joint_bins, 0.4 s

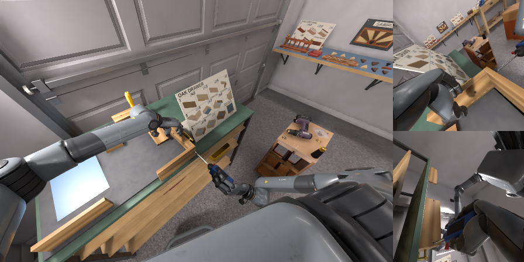R joints 1 67 -65 88 -147 -83 126, 323 -203 41, 93 36 8, -34 75 58, 36, tips 17 20 123, 26 71 125, 6 75 125, -14 68 121. L joints 65 37 -74 91 83 -42 -10, 576 -68 99, -2 -7 -100, -31 95 -6, 30, tips 17 -23 123, 26 -70 125, 6 -69 124, -15 -70 121. Torso joints 722. Base. Camera 120 -25 635, 63 -22 -75, -33 -94 0

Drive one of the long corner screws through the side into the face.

129 127 128 128 128 129 129 58 128 128 128 128 128 128 128 128 128 128 128 128 128 128 128 128 128 128 128 89 128 128 128 128 128 128 128 126 129 128 128 128 128 128 128 128
